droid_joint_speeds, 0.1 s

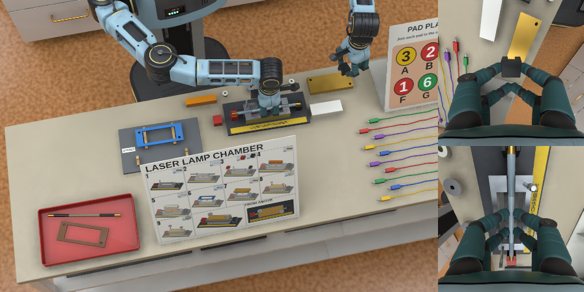R joints 94 -12 -92 56 -85 89 -100, 474 123 846, 0 0 -100, 98 -20 0, 3, tips 19 -9 131, 19 10 131, -19 10 131, -19 -9 131. L joints 102 69 -86 92 -85 105 -150, 475 390 937, 0 0 -100, -99 -11 0, 22, tips 18 19 130, 19 -19 130, -19 -4 126, -19 6 126. Torso joints 562. Base. Camera 1239 -310 2625, -36 13 -92, 36 93 -1

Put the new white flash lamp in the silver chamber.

[0.00, 0.00, 0.00, -0.01, 0.00, 0.00, -0.01, 0.98, 0.000, -0.046, 0.015, 0.000, 0.076, 0.030, 0.000, 0.076, 0.030, 0.000, -0.071, 0.030, 0.00, 0.00, 0.00, -0.01, 0.00, 0.00, 0.00, 0.94, 0.000, 0.000, 0.000, 0.000, 0.000, 0.000, 0.000, 0.000, 0.000, 0.000, 0.000, 0.000, 0.000, 0.000, 0.000, 0.00]
